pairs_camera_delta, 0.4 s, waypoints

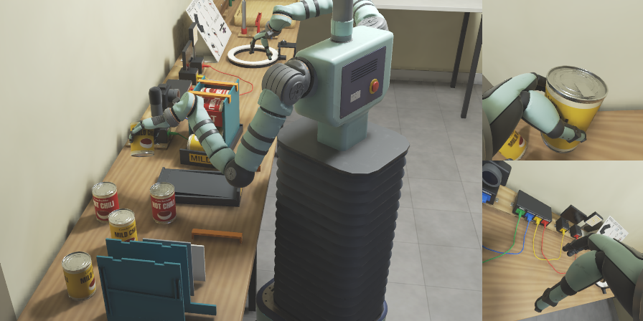R 77 -420 2375, 1 85 53, -72 -36 60, 81, tips 13 -10 103, 18 89 104, 3 90 105. L -326 -72 1983, -45 66 59, 81 4 58, 68, tips 12 1 105, 17 -80 105, 2 -80 105. Base. Camera 1177, -1 -85 -53

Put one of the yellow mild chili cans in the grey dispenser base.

R: position x=+1 y=+0 z=-1 rotation rx=+0.0 ry=-0.1 rz=+0.1 | L: position x=+28 y=-23 z=+3 rotation rx=-7.5 ry=+5.8 rz=+0.7 grip=-15 thumb thumb_x=+4 thumb_y=-51 thumb_z=-12 index index_x=+0 index_y=+35 index_z=-4 middle middle_x=+1 middle_y=+19 middle_z=-2 | base forward=+1 left=+0 turn_left=+0.0
